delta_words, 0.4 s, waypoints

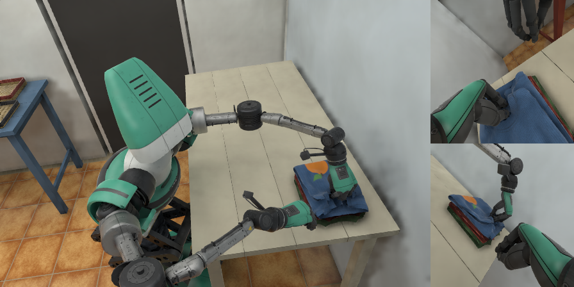R 186 851 589, 34 93 16, 84 -37 40, 0, tips 13 41 123, 22 49 125, 4 50 125, -12 50 122, -27 53 109. L 324 878 706, 4 98 21, -23 -20 95, 0, tips 14 -35 125, 21 -50 125, 5 -48 125, -13 -46 122, -28 -49 109. Base. Camera 1751, -7 65 76, 99 11 0

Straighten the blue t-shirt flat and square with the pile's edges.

R right 0 open 1t500503499i500502500m500501500r500500500l500500500 L up 2 near 6 tipnear 1 open 1t505464483i497520491m500509495r500499500l500500500 B500500500
